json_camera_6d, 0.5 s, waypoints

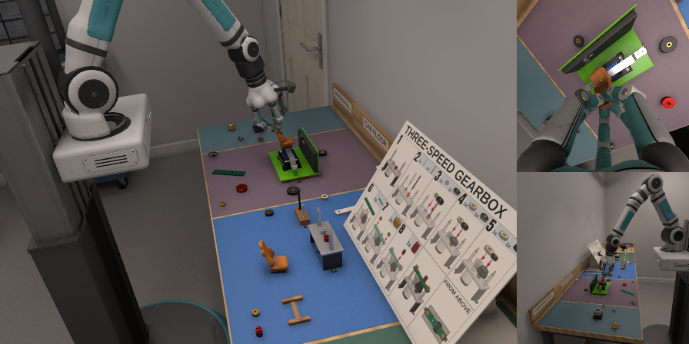R 53 -140 1333, 37 77 52, -91 41 4, 4, tips 0 -4 143, 10 -5 143, 6 12 144, -5 12 143, -9 -5 143. Base. Camera 709, -11 -85 -52
{"arm": {"position": [0.053, -0.140, 1.333], "rotation": [0.185, 0.492, -0.851, -0.912, 0.408, 0.038], "gripper": 0.004, "thumb": [0.000, -0.004, 0.143], "index": [0.010, -0.005, 0.143], "middle": [0.006, 0.012, 0.144], "ring": [-0.005, 0.012, 0.143], "little": [-0.009, -0.005, 0.143]}, "base": [0.000, 0.000, 0.000]}

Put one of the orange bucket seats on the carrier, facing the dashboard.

{"arm": {"position": [0.051, -0.140, 1.334], "rotation": [0.187, 0.491, -0.851, -0.911, 0.410, 0.037], "gripper": 0.000, "thumb": [0.000, -0.005, 0.143], "index": [0.010, -0.005, 0.144], "middle": [0.006, 0.012, 0.145], "ring": [-0.005, 0.012, 0.144], "little": [-0.010, -0.005, 0.144]}, "base": [0.000, 0.000, 0.000]}
